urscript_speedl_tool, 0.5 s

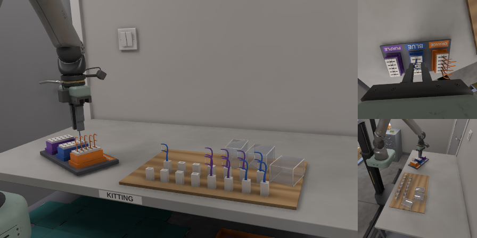R -310 255 1039, -1 100 -2, 66 -1 -75, 19. Base. Camera 359, -1 23 97, 100 5 0

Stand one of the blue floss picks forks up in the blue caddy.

speedl(in_tool([0.000, -0.001, 0.024, 0.00, 0.00, 0.00]), a=5)
rq_move(216)
set_base([0.000, 0.000, 0.000])
